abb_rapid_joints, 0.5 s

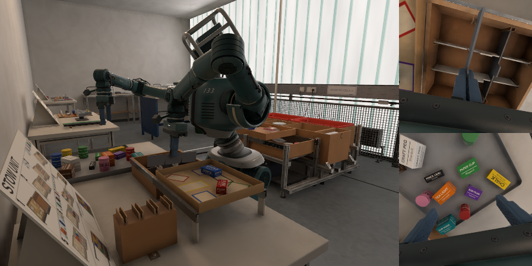R joints 116 73 -100 107 -78 102 -115, 400 -371 981, -1 0 -100, -51 -86 0, 110. L joints 124 24 -114 132 -77 64 93, 299 66 899, 8 -1 -100, -10 -99 0, 2. Torso joints 302. Base. Camera 769 824 1169, -60 -77 -21, -79 62 -1
T_ROB_R: MoveAbsJ [116.3,73.2,-100.2,107.0,-78.1,102.3,-114.6], vmax, fine, tool0;
T_ROB_R: g_MoveTo 110.0;
T_ROB_L: MoveAbsJ [123.8,24.5,-114.1,132.2,-76.6,64.4,93.3], vmax, fine, tool0;
T_ROB_L: g_MoveTo 2.3;
Set_torso [302.3];
Set_base [0.0,0.0,0.0];

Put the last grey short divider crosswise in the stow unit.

T_ROB_L: MoveAbsJ [121.1,24.4,-115.0,130.2,-75.3,64.4,90.9], vmax, fine, tool0;
T_ROB_L: g_MoveTo 0.0;
